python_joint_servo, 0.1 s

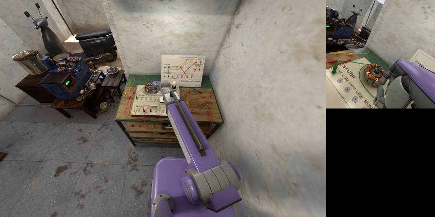R joints -20 89 52 8 -41 3, 670 277 1010, 11 22 -97, 95 28 17, 0, tips 17 38 104, 19 58 104, 7 36 87, -8 31 78, -18 32 71. Torso joints 697. Base. Head 2 55. Camera 29 175 1666, 58 2 -82, 4 -100 0
arm.servo_j([-0.357, 1.547, 0.052, 0.145, -0.724, 0.050])
arm.gripper.move(0.000)
arm.move_thumb(0.017, 0.038, 0.104)
arm.move_index(0.019, 0.058, 0.104)
arm.move_middle(0.007, 0.036, 0.087)
arm.move_ring(-0.008, 0.031, 0.078)
arm.move_little(-0.018, 0.032, 0.071)
torso.move(0.697)
base.move(0.000, 0.000, 0.000)
head.move(0.038, 0.953)

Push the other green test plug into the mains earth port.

arm.servo_j([-0.283, 1.556, 0.066, 0.354, -0.815, -0.388])
arm.move_middle(0.006, 0.036, 0.087)
arm.move_ring(-0.008, 0.031, 0.077)
